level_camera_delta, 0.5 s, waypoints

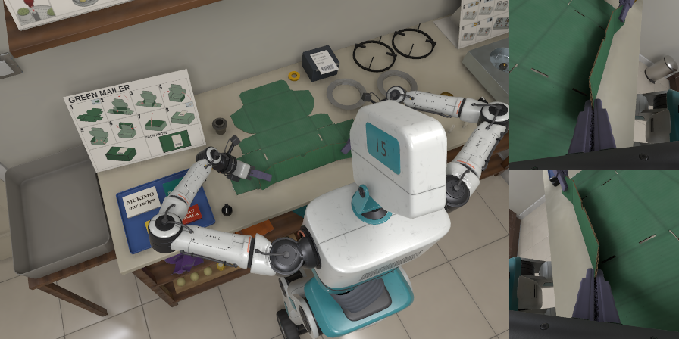R 305 1236 765, -60 69 -40, 6 53 84, 2. L 17 1235 654, 71 69 11, 60 -53 -59, 2. Base. Camera 1280, -2 87 48, 100 2 0

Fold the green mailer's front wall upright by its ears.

R504502496548445540498 L499503495563555502498 B500500500
